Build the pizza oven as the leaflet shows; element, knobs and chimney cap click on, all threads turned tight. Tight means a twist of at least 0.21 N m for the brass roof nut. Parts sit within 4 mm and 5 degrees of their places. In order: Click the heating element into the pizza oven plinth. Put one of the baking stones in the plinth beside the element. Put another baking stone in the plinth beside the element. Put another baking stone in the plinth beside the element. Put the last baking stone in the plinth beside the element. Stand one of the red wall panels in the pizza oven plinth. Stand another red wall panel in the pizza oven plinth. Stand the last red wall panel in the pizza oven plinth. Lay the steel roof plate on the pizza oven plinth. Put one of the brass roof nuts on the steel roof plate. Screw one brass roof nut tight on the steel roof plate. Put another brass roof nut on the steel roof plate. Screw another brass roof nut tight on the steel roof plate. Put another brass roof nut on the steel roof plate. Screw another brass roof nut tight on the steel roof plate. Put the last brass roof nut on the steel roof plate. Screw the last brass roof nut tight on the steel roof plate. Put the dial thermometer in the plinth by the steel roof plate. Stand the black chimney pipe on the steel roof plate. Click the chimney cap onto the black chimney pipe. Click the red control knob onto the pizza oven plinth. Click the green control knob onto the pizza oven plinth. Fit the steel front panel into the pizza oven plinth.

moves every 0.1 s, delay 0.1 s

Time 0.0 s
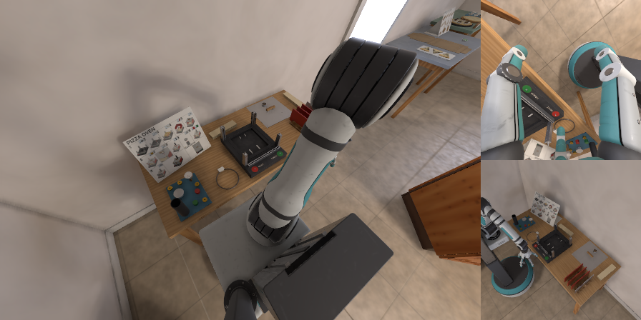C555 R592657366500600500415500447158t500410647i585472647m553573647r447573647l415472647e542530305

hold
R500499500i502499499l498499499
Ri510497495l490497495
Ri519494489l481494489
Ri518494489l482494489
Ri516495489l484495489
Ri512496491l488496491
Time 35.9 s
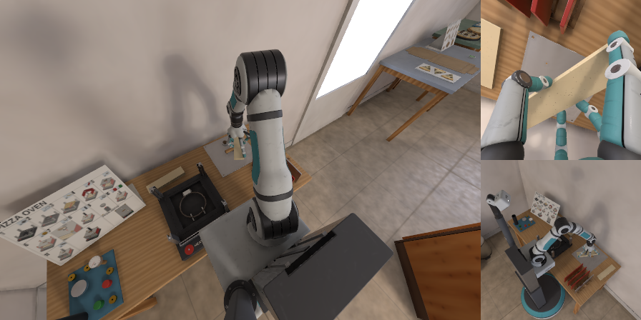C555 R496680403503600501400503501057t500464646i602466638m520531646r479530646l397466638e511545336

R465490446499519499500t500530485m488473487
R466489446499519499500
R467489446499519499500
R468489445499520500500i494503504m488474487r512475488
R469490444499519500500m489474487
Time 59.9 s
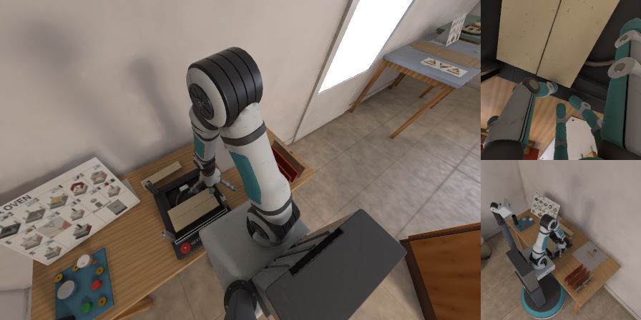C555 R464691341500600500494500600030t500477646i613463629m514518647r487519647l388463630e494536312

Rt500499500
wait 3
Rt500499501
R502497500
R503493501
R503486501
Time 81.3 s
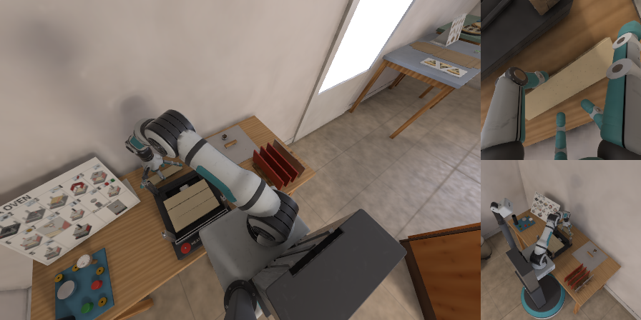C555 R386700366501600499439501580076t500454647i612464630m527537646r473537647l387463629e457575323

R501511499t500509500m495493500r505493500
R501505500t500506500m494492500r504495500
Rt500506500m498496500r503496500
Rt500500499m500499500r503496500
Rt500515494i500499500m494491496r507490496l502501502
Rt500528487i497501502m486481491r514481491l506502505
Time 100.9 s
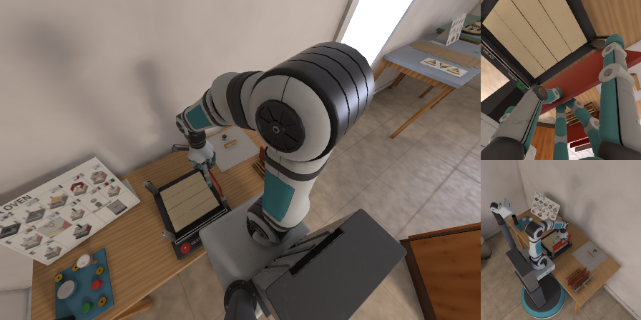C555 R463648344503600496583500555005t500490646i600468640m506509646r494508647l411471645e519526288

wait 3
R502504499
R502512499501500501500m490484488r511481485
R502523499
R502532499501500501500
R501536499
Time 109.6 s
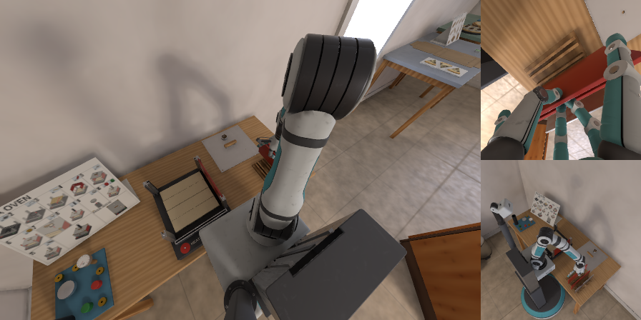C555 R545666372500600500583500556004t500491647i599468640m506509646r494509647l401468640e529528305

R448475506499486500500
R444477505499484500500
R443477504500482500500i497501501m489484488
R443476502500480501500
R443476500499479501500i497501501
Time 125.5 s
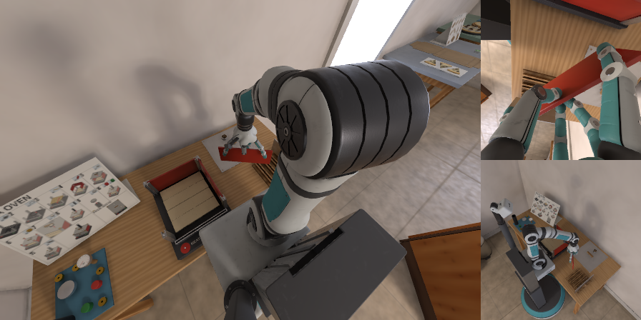C555 R506644364503600501510499600004t500490646i589471645m506508646r494508646l409470644e524525280

R446486477499462501500
R444489475500460500500
R443490473500459500500
R444490472499459501500
R445490470499459501500
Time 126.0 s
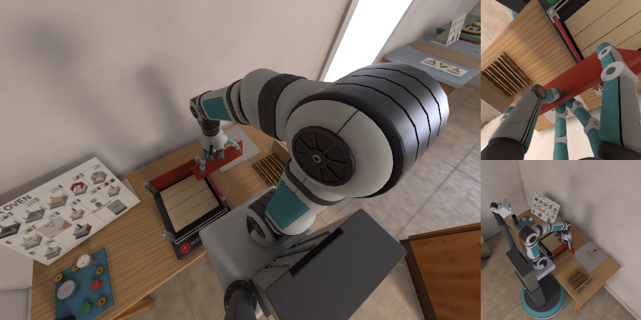C555 R476636352503600502443500582004t500490646i589471645m506508646r494508646l410471645e527526278

R445490469500460500500
R446490468500461500500
R447490467499463501500
R448490466499464501500
R448490465500465501500
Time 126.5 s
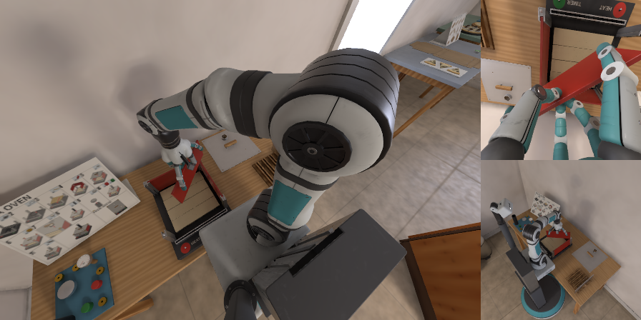C555 R444631333502600504401501516004t500490646i589471645m506508646r494508646l410471645e523525283

R449490464500468501500
R450490463500470501500
R453494464500474501500t500521485m489486489l501500500
R458501467499478501500
R469516475499484501500
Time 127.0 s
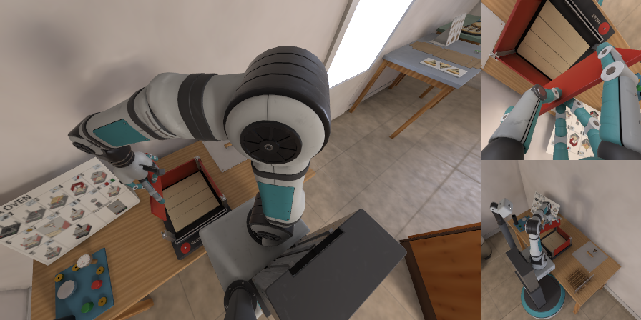C555 R419627316499600505407501464004t500490646i589471645m506508646r494508646l410471645e509527287

R480530483500490501500
R491531492
R498524498
R501513500
hold
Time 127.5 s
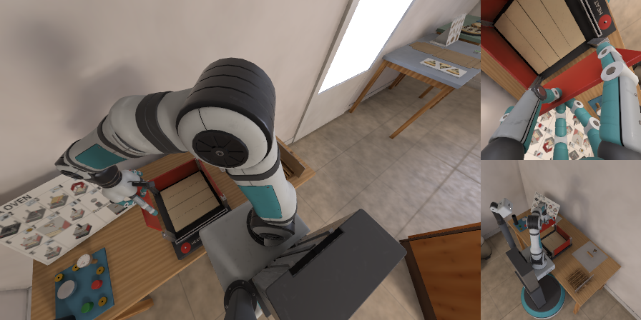C555 R407639306498600504416501445004t500490646i589471645m506508646r494508646l411471645e498530288

hold
hold
R501499500500499500500
hold
R501498500500500500500
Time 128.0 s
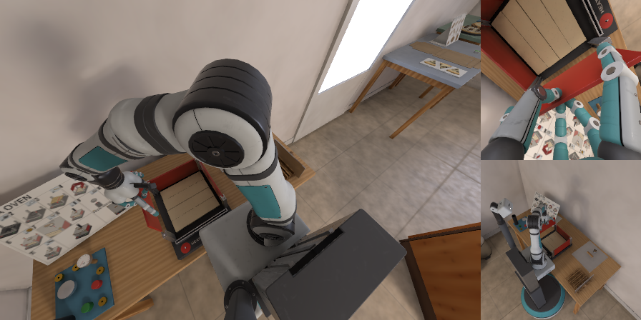C555 R407641306498600504416500445004t500490646i589471645m506508646r494508646l411471645e497530288

hold
R502498500
hold
hold
hold
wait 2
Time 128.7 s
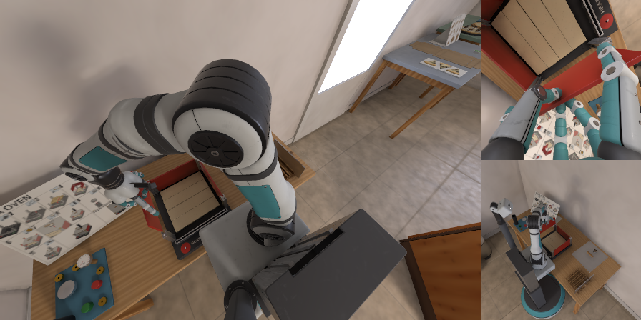C555 R407641306498600504416500445004t500490646i589471645m506508646r494508646l411471645e497530288

R503498500
hold
hold
hold
R502499499500499500500
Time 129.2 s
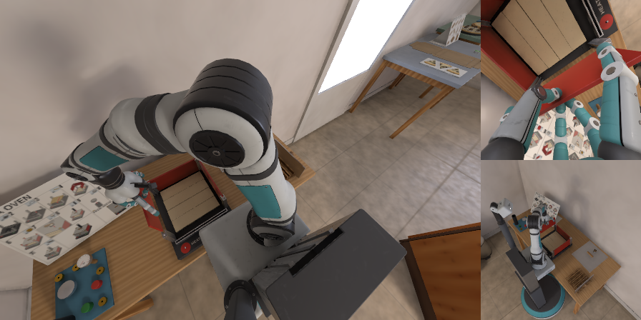C555 R407641306498600504416500445004t500490646i589471645m506508646r494508646l411471645e497530288

R503501499499498501500
R503504499
R502505500
R502503499
R502501498
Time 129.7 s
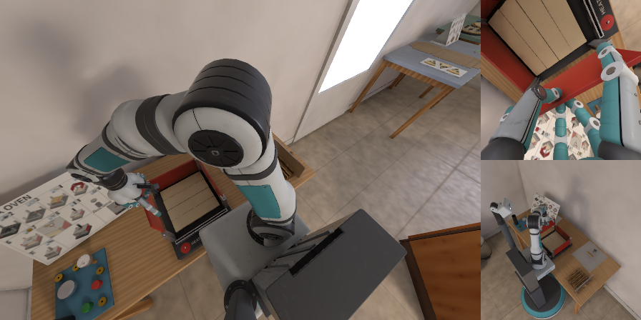C555 R408643306497600503417499444004t500490646i589471645m506508646r494508646l411471645e497530288

R503500497
R503500497
R502502499m490486489r512485487
R501504500499500499500
R501507502
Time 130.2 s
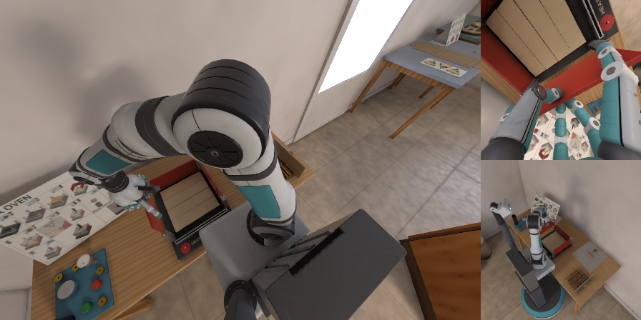C555 R408645305497600503417499444004t500490646i589471645m506508646r494508646l411471645e497530288

R500507502498500499500
R501504502
R501500501
hold
hold
hold
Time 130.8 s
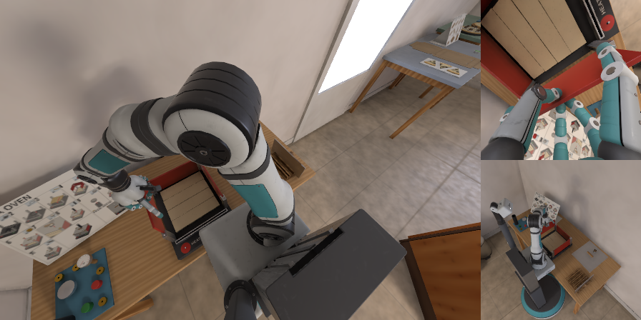C555 R408648306499600501417499444004t500490646i589471645m506508646r494508646l411471645e494531289

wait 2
R501504501
R501512501
R501523501
R501531501499500499500
R501536501
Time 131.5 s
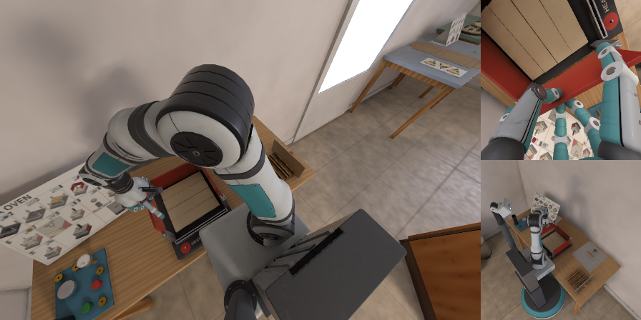C555 R407652306499600501417499444004t500490646i589471645m506508646r494508646l411471645e490532289

R501536501
R502528500
R502519500
R502509500
R502503500
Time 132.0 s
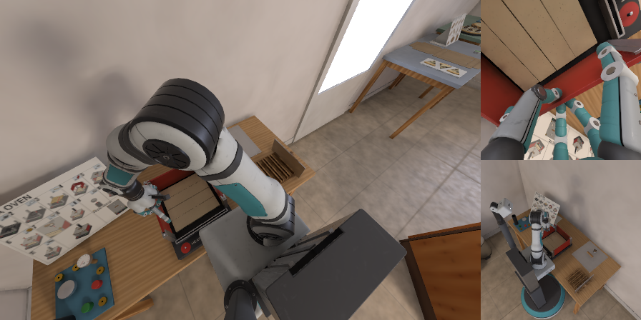C555 R408671306500600500417500444004t500490645i589471645m506508646r494508646l411471645e481538292

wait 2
Rt500511493m495493495r506492494
Rt500499500m500499500r500499500
Rm501500500r500501500
Rt500499500m501500500
Rm500500499r500500499
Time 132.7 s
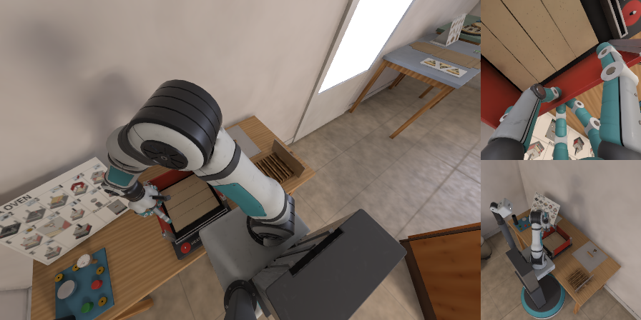C555 R407671306499600500417499444008t500488646i589471645m507510647r493510647l411471645e480538292

R501499500t500499499m500500499r500500499
Rt500495500i502500499m503504499r497503499l498500499
Rt500490500i512496494m506507499r494507499l488496493
Rt500492501i513496492r495506500l487496492
Rt500496501i513496492m503504501r497504501l487496492
R501498500i512496491l489496492
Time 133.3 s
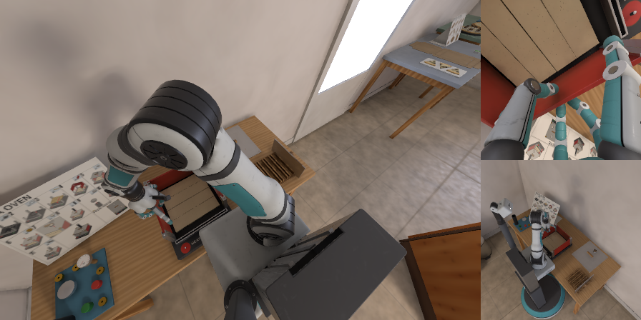C555 R407672306500600500417500444024t500480646i599468640m512516646r488516646l401468639e480538292

R501492500i510497492l491497494
R502484500i508497493l493497494
R502471500l495498496
R503460503500501500500t500498500i503499497m501501500r499502500
R510459513500504500500t500495500m502503500r497504500l496499496
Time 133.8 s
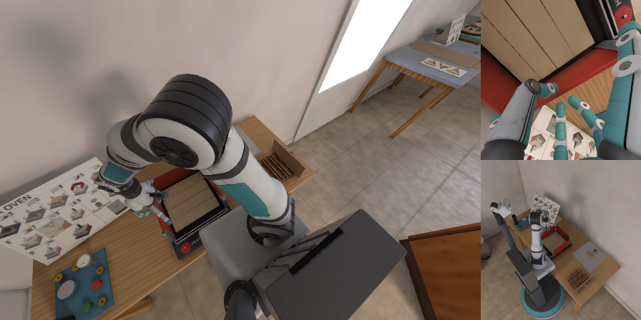C555 R408663307499600500417499444026t500480647i611464630m512517647r488517646l390464632e484536291

R518466525500507500500l498500498
R526482537500511500500t500497500
R532496546500515500500l498499498
R535503551500518500500
R537505553500520499500
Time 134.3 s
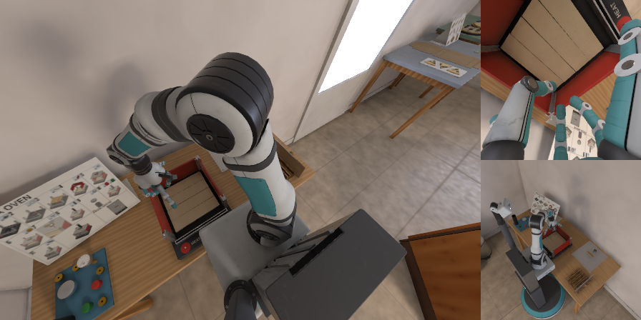C555 R420652324499600500408499461034t500475647i612463629m514520647r485520646l389464631e497530293

R537505553501522499500l499500499
R537505553501523500500
R537504553501524500500
R537504553501525499500l498500498
R536505553501525499500
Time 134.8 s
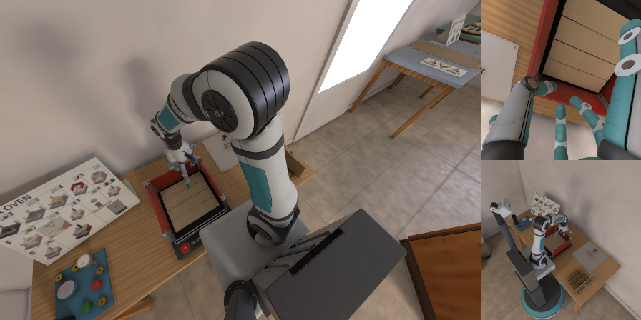C555 R439655353499600500400499502034t500475647i612463629m514520647r485521646l389464631e502530300

R536505553501525500500l497499497
R537505553500525500500
R536505552500525500500
R535511551501524499500
R535516550501522499500
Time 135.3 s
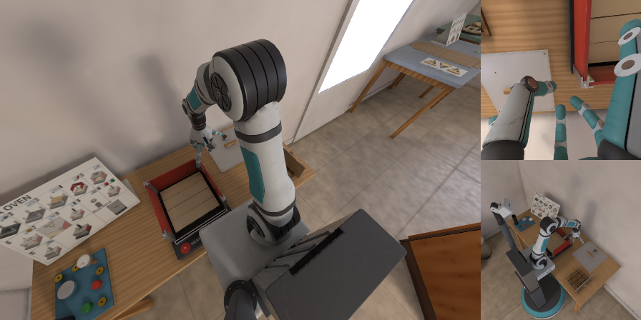C555 R458658381499600499412499547034t500475647i612463629m514520647r485521646l388464630e503533312

R535518550501521499500
R535519550501521500500
R535520550501519500500
R534520549501517500500
R530522543501514500500
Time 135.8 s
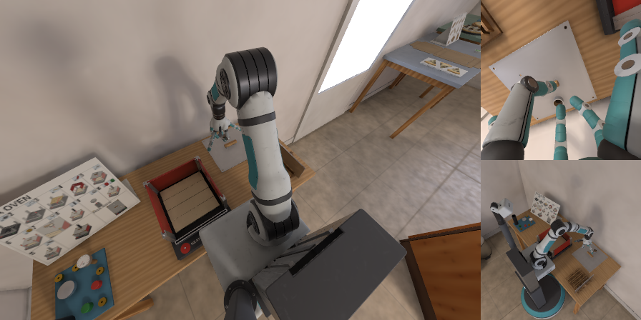C555 R477669408500600500436500577034t500475647i612463629m514520647r485521646l388464630e505542330

R524525535501510500500
R515525521501506500500
R506521509
R501512502
R500504500
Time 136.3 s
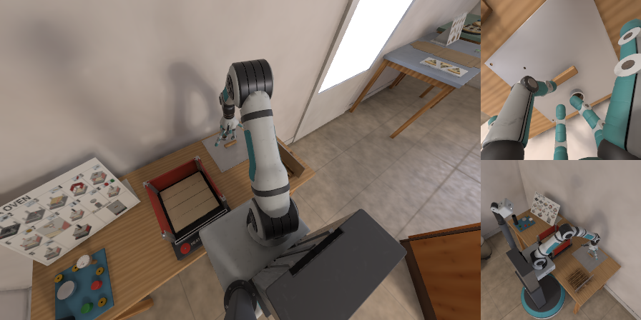C555 R485681421499600500447500585034t500475647i612463629m514520647r485521646l388464630e507553344

R500501499500500499500
hold
R500499499500500500500
hold
hold
hold
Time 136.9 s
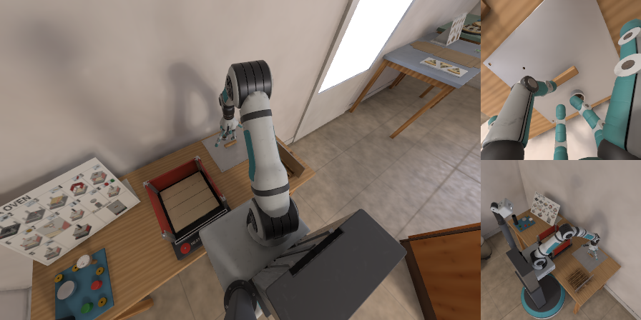C555 R485682421500600500447500585034t500475647i612463629m514520647r485521646l388464630e506554345

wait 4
R500499499
hold
hold
hold
R500504499
R499511499
R499521499
R499529500
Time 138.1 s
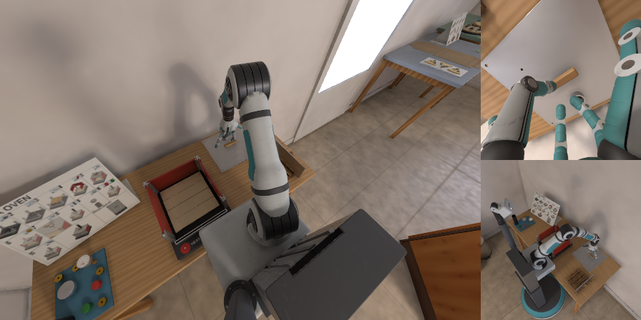C555 R485684421500600500447500585034t500475647i612463629m514520647r485521646l388464630e506555346

R500529500
R500525500t500502500m499498500r501499500l499500499
R501518499t500505500m497495500r503496500
R501511499
R501505499t500505500m496495500r503496500l498499498
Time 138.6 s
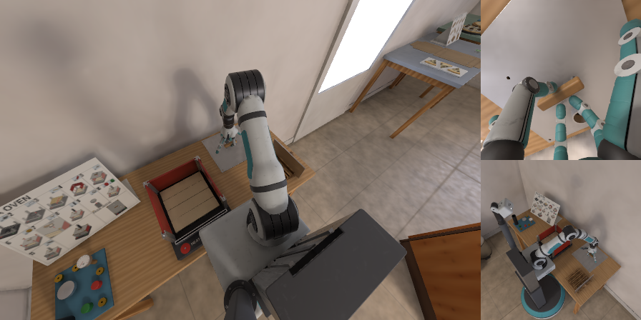C555 R484698421500600500447500585029t500478647i612463629m513518647r486519647l389464631e504563351

Rt500505500m496495500r503496500
Rt500505500m496495500r503496500
Rt500499500m499499499r503496500
Rt500499499r503496500
Rt500509495i500500501m495492495r504495496l501500500
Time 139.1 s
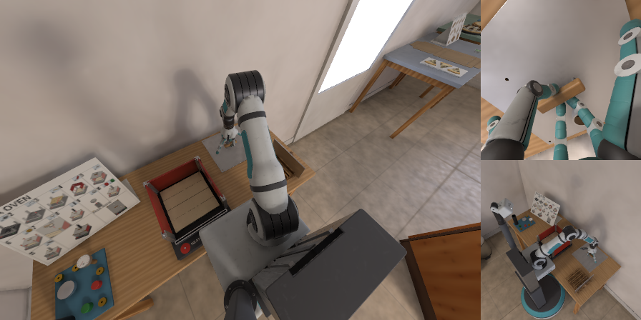C555 R484699421500600500447500585021t500480647i612463629m510514648r490514647l388464630e504564352

Rt500524486i498501502m488482488r510486489l503501502
Rt500534476i495502505m482474479r515478480l505502505
Rt500535474i494502506m482472477r516475479l506502505
Ri492502506l505502504
Rt500533474i494502504m484472478r514475480l505501504
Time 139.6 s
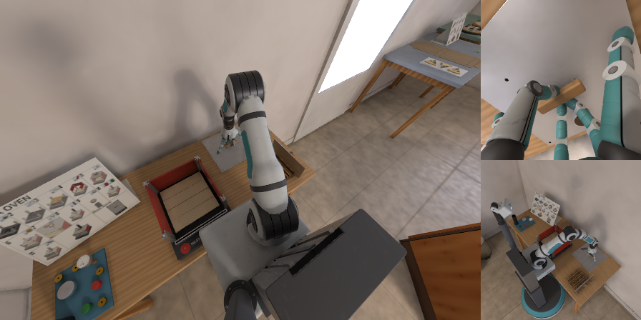C555 R484700421500600500447500584015t500484646i607465635m507513646r493513645l395466636e504564352

R500498500500501500500i495502504l505501504
Ri494502504m485472477r513475480l504501503
Ri494502504l502501501
R500497500i497501502
R500491500i497501502
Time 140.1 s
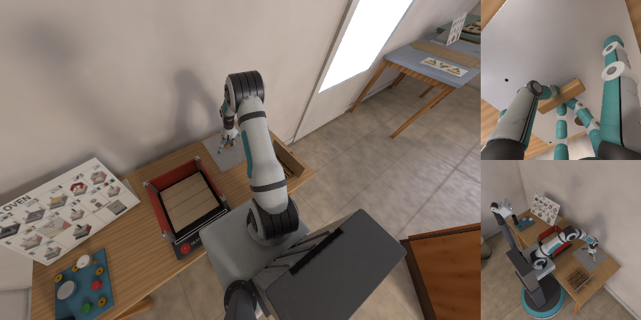C555 R484700421500600500447500585015t500483646i597468641m507512646r493513645l402468641e504564352

R500483499
R499467495
R497451490m486471477r512475480l496499497
R493440485
R491437482
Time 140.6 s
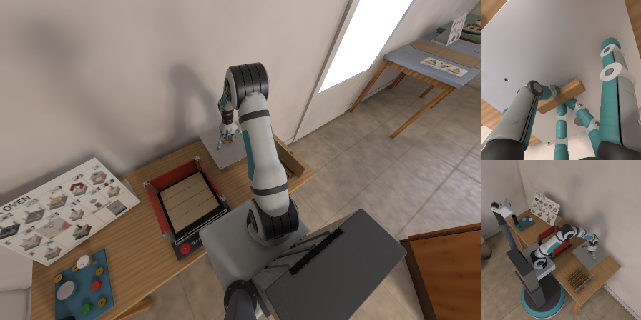C556 R483685418500600500447500585015t500483646i595469643m507513646r492513645l405469643e505556346

R491436481
R491438480m487470477r512474480
R488448475
R485460468
R480474458499499500500
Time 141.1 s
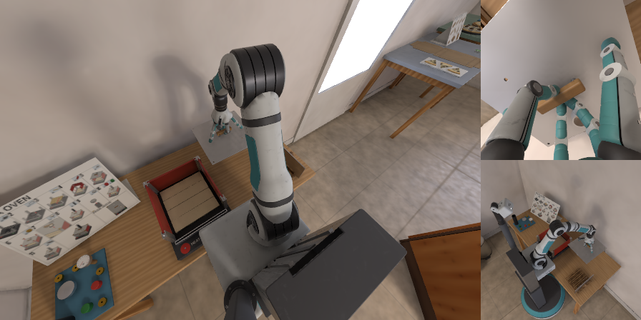C555 R477656406500600501447500585015t500483646i595469643m507513646r492512645l405469643e507540327

R475483450
R472489445m488470477r511474480
R472490443
R472489442500499500500
R473488443
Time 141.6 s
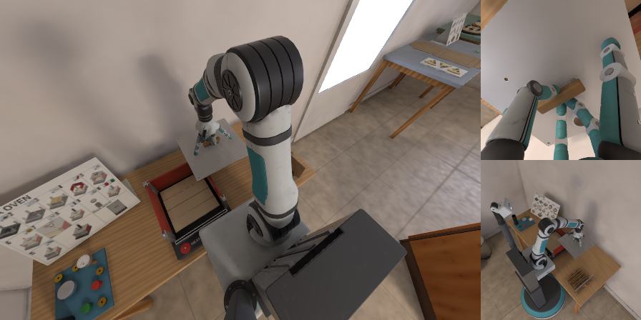C555 R463649379500600500446500584015t500483646i595469643m507512646r492512645l405469643e508531309

R472489444
R472489444m489470478
R472489443499499501500
R473489443
R473490445r510474481
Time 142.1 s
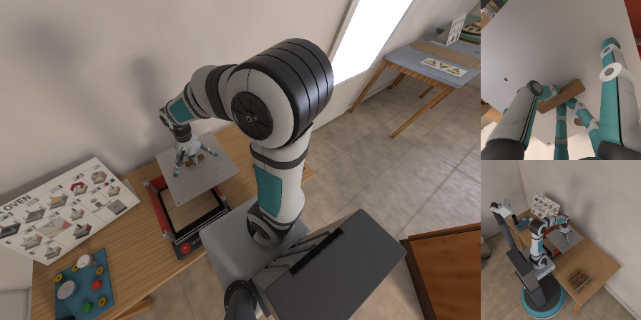C555 R447645349500600501445499584015t500483646i595469643m507512647r492512645l405469643e512527294

R475493448
R479506457
R484519467
R491524481m490470478r509474481
R497520493
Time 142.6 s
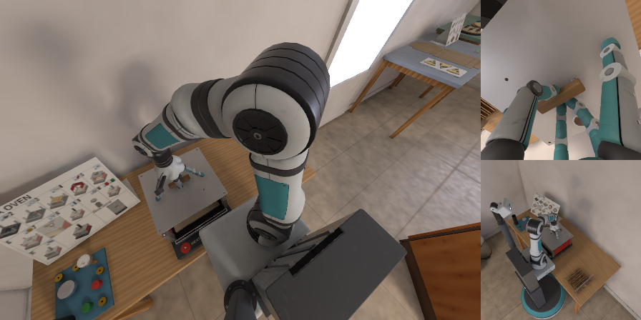C555 R436650326500600501445500584015t500483646i595469643m507512647r492512645l405469643e511527289

R500511500
R501503501
R501498500
hold
Rm491469478r508474481
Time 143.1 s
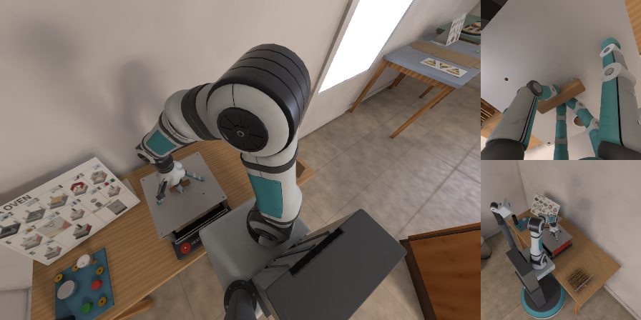C555 R435655325500600500445500584015t500483646i595469643m507512647r492512645l405469643e507528291

hold
hold
hold
R502496500
hold
R502496500
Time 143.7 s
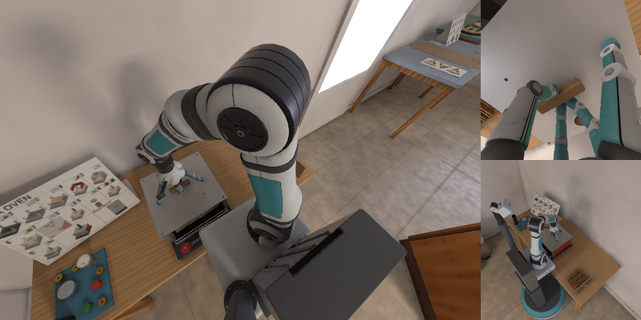C555 R435655325500600500445500584015t500483646i595469643m507512647r492512645l405469643e507528291

Rm492469478r507474481
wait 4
Rt500534473r506474482
hold
hold
R501498500499499500500
R501501500m493469478
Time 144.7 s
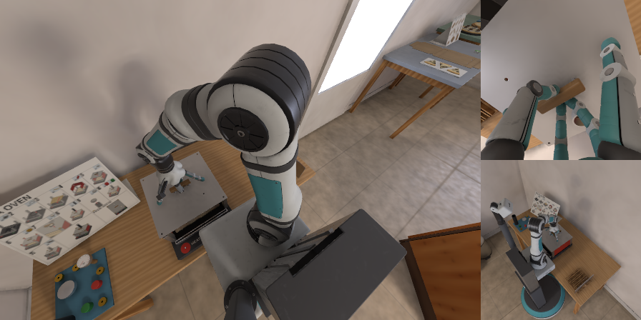C555 R435655325500600500445500584015t500483646i595469643m508512647r492512645l405469643e507528291

R501502500499499501500
R502502499
R502502499
R501501500m494469479r505474483
R501499500
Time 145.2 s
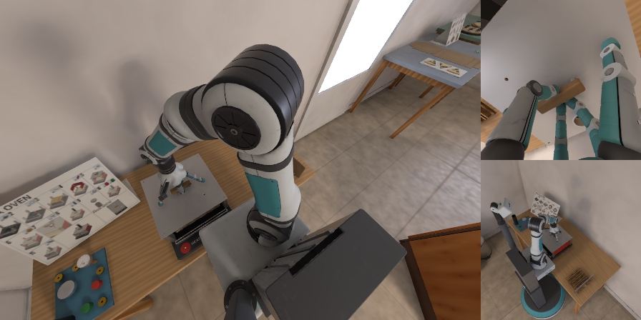C555 R435658325499600499444501583015t500483646i595469643m508512647r492512645l405469643e505528292

hold
hold
hold
R501499500
R501502500
R501501500
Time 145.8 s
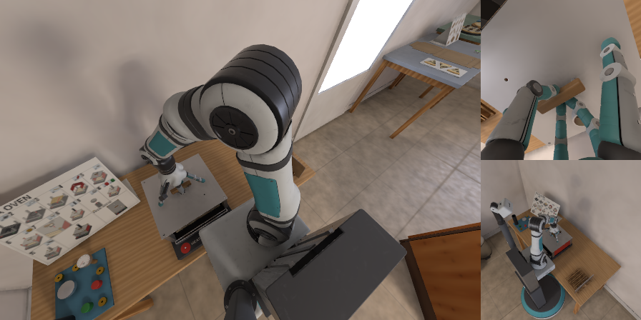C555 R435659325499600499444501583015t500483646i595469643m508512647r492512645l405469643e504528293

R502498500
Rm495469479r504474483
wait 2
R501500499t500519489m496483491r504487493l497499498
R501499499t500501500m499500500r501500500l499500500
Rt500499500m501500500r500501500
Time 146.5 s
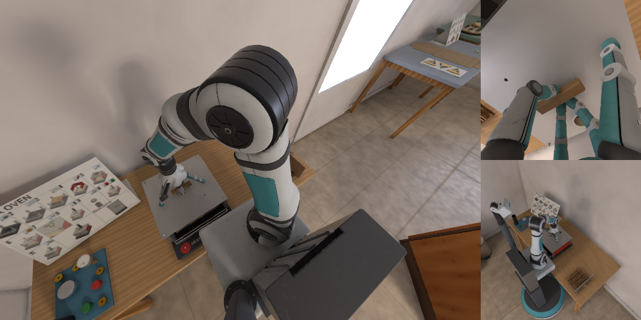C555 R435660325499600499444500583015t500482646i595469643m508512647r492512645l405470644e503529293

Rm501500500r499500500
Rt500500499m501500499r499500499
Rt500500499i501500499m502500499r499500499
Rt500496499i504499497m505504499r496504499l496498497
R502499500t500491499i510497493m509508499r493507500l490496493
Rt500492500i512496492m509509500r493507501l488496491
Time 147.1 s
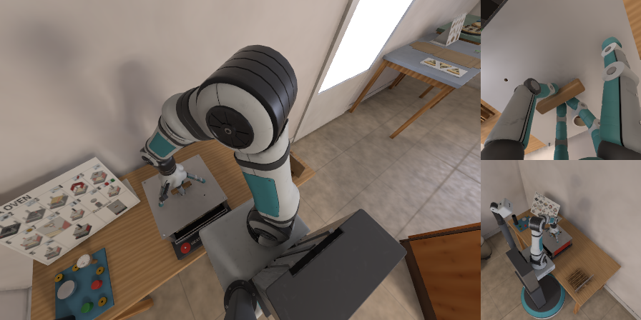C555 R435660325499600499444501583024t500478646i597469641m510516646r490516645l403469642e503529293

Rt500497501i512496491m504505501r496504502l488496491
Ri509497493l492497493
R501495500m499499500l493498494
R501489500i503499497m499499500
R501482500
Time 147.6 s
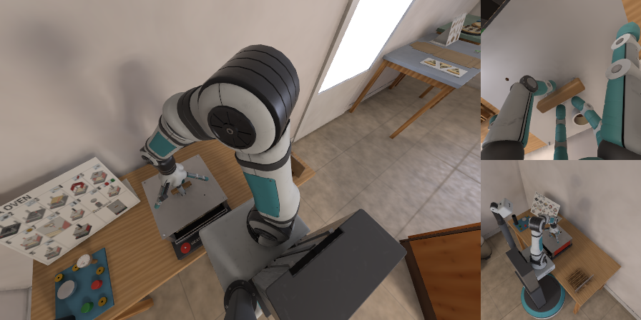C555 R435659325499600499444501583037t500474647i611464631m516522647r484521647l389464631e504528293

R502477500i503499497
R501479500
R501486500
hold
R501498500
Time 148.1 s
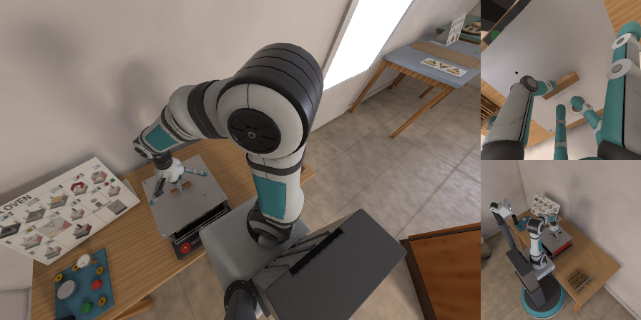C555 R435650325499600499444500583037t500474647i611464631m516521647r484521647l388464630e509527290

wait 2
Rt500497501i501500499m502502501r498503501l501500501
Rt500482505i494502505m510515505r489515505l507502506
Rt500462505i485505511m524533505r476533505l517505512
Rt500449500i478507513m532544500r468544499l523507514
Rt500455495i482506509m528539495r472538494l520507511
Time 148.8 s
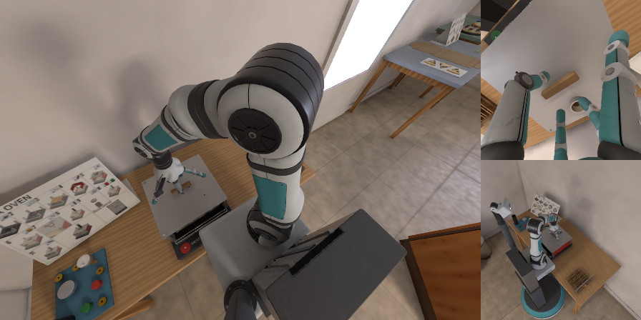C555 R435650325499600499444501583087t500448652i600468640m530541653r470541653l398467638e509527290

Rr483524494
Rt500487496i496501501m508511496
Rt500495499
Rl501500501
hold
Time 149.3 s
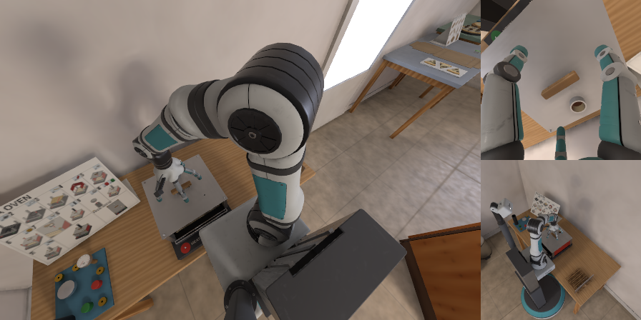C555 R435650325499600499444501583158t500410647i586472646m553573647r447573647l414472646e509527290

hold
R502493500
R500486499t500502500i498500500m499498500r501499500l502501500
R495476498500499500500t500505500i495502500m497496500r503496500l505502500
R487471495500497500500t500509500i492503500m495493500r505493500l508502500
